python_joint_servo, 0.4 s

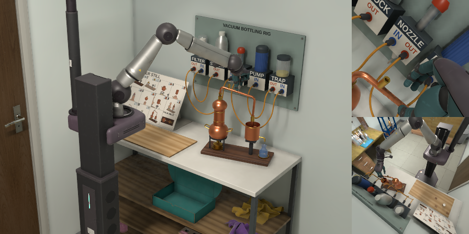R joints 44 39 1 76 -121 -51 86, 606 -307 390, 24 7 -97, 92 29 25, 32, tips 15 23 125, 24 70 126, 7 71 125, -10 40 66, -21 39 59. Torso joints 845. Base. Camera -1631 -1690 1354, 72 57 -40, 63 -78 1
arm.servo_j([0.761, 0.688, 0.016, 1.321, -2.111, -0.899, 1.497])
arm.gripper.move(0.032)
arm.move_thumb(0.015, 0.023, 0.125)
arm.move_index(0.024, 0.070, 0.126)
arm.move_middle(0.007, 0.071, 0.125)
arm.move_ring(-0.010, 0.040, 0.066)
arm.move_little(-0.021, 0.039, 0.059)
torso.move(0.845)
base.move(0.000, 0.000, 0.000)

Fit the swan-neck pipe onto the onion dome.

arm.servo_j([0.710, 0.669, -0.019, 1.304, -2.169, -0.911, 1.585])
arm.move_ring(-0.010, 0.041, 0.065)
